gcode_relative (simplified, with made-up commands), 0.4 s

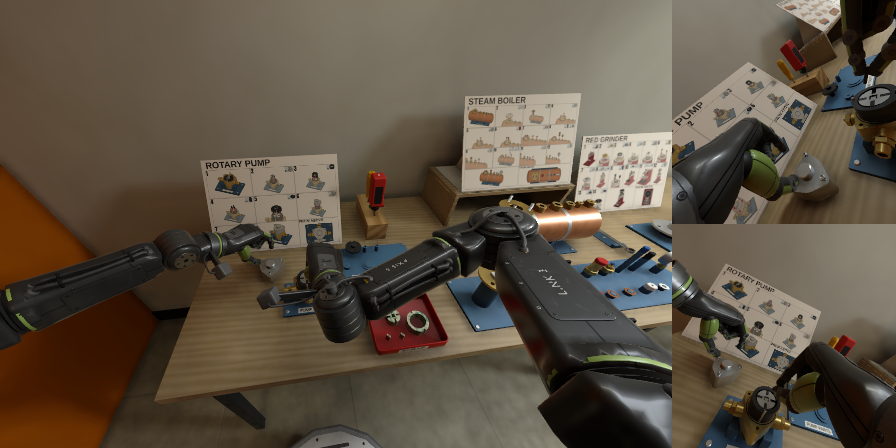R 452 5 135, 45 21 -87, 89 -11 44, 0, tips 15 39 124, 16 53 126, 7 45 63, -10 43 56, -22 42 51. L 560 131 88, 25 -24 -94, -67 66 -35, 23, tips 14 -20 125, 15 -74 125, 7 -44 74, -10 -40 66, -21 -39 60. Base. Head -8 40. Camera 107 -10 561, 76 -11 -65, -14 -99 0

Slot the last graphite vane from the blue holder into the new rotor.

T1 G91 G1 X0.1 Y0.4 Z-2.0
T2 G91 G1 X-0.1 Y-0.6 Z0.2 A0.0 B0.0 C0.0 S23.2
